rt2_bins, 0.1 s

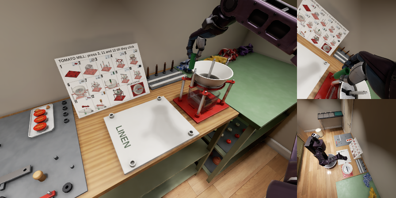R 568 -308 315, -3 1 -100, 98 18 -3, 13, tips 11 26 104, 19 51 105, 6 52 105, -8 36 47, -18 35 43. Base. Head -14 41. Camera 133 -23 530, 73 -18 -66, -24 -97 0

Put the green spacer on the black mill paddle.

0 133 111 132 128 129 116 255 128 128 128 128 128 128 128 128 128 128 128 128 128 128 128 128 128 128 128 128
